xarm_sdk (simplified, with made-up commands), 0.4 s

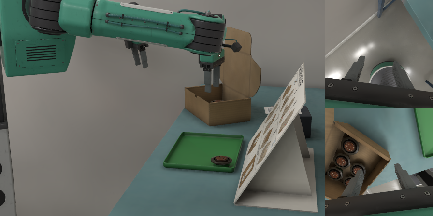R 620 -46 1017, 0 1 -100, -71 -71 -1, 67. L 492 361 1027, 19 3 -98, 15 -99 0, 60. Base. Camera -114 -1681 1475, 31 91 -29, 95 -33 -2
right.set_servo_cartesian([620.1, -45.6, 1016.5, -179.4, 0.3, -45.1])
right.set_gripper_position(519)
left.set_servo_cartesian([491.8, 360.5, 1026.7, 179.8, -11.1, 8.8])
left.set_gripper_position(467)
base.move(0.0, 0.0, 0.0)

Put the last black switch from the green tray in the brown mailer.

right.set_servo_cartesian([586.8, -137.4, 1015.4, -179.6, 0.2, -45.0])
left.set_servo_cartesian([491.8, 361.2, 1026.5, 179.8, -11.0, 8.8])
base.move(-0.2, 0.0, 0.0)
